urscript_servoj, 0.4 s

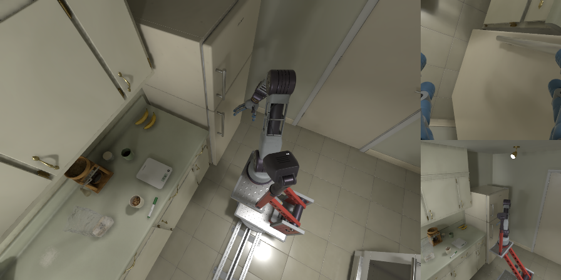R joints 65 25 122 30 45 -113, 430 -340 1092, 26 28 -92, 86 36 35, 126, tips 18 -74 147, 18 74 147, -18 74 147, -18 -74 147. Torso joints 574. Base. Camera 215 462 2251, 26 -39 -88, -88 -48 -4
servoj([1.1285, 0.4449, 2.1328, 0.5261, 0.7879, -1.9718])
rq_move(0)
set_thumb([0.018, -0.074, 0.147])
set_index([0.018, 0.074, 0.147])
set_middle([-0.018, 0.074, 0.147])
set_ring([-0.018, -0.074, 0.147])
set_torso([0.574])
set_base([0.000, 0.000, 0.0000])

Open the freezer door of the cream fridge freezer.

servoj([1.2198, 0.2411, 2.2759, 0.9634, 1.0517, -1.4805])
